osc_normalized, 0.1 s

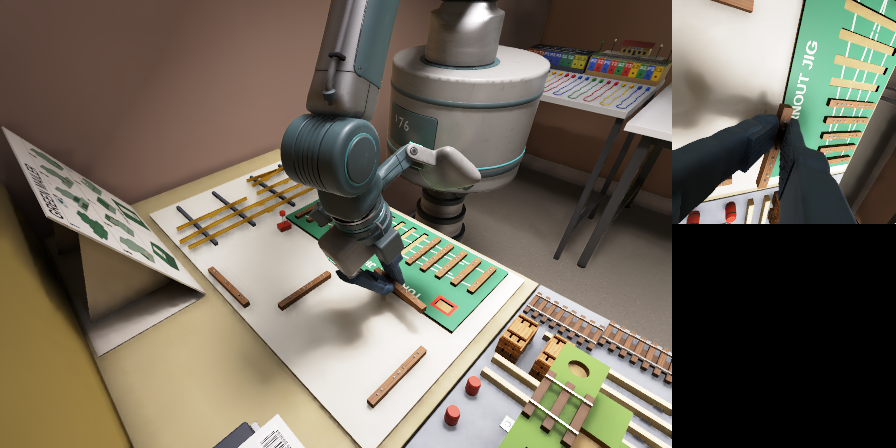R 470 298 736, -39 1 -92, -92 -6 39, 8. Base. Camera 744 575 1126, -43 -67 -60, -83 56 -2

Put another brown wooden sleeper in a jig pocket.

[-0.038, -0.021, 0.006, -0.001, -0.002, -0.114, 0.88, 0.000, 0.000, 0.000]
